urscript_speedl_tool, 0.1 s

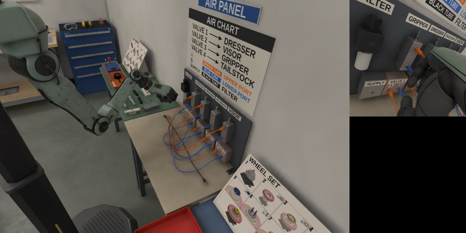R -24 706 1089, 35 93 11, 90 -30 -30, 9, tips 22 36 129, 23 76 130, 8 52 89, -13 49 79. Base. Camera 889, 0 60 80, 100 -1 0

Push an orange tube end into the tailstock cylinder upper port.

speedl(in_tool([0.019, -0.059, 0.106, 0.37, 0.16, -0.45]), a=5)
rq_move(233)
set_thumb([0.000, 0.000, 0.000])
set_index([0.000, 0.000, 0.000])
set_middle([0.000, 0.000, 0.000])
set_ring([0.000, 0.000, 0.000])
set_base([0.000, 0.000, 0.00])
